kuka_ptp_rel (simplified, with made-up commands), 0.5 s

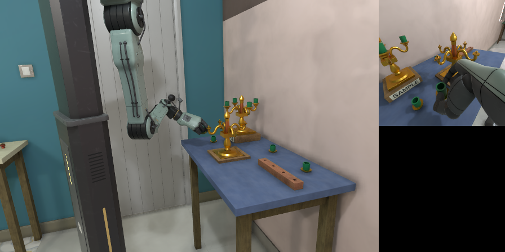R joints -42 1 100 -54 -91 134, 550 157 104, 68 8 -73, 13 -99 1, 12, tips 23 34 129, 23 76 131, 8 53 75, -13 51 67. Torso joints 724. Base. Camera -294 -857 470, 58 78 -25, 80 -60 -5

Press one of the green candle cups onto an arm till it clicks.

PTP_REL {A1 5.57, A2 -0.96, A3 13.76, A4 -2.44, A5 -8.80, A6 -10.65}
GRIP(0.0)
SET_thumb({thumb_x 0.7, thumb_y 6.0, thumb_z -3.1})
SET_index({index_x 1.0, index_y -6.2, index_z -4.5})
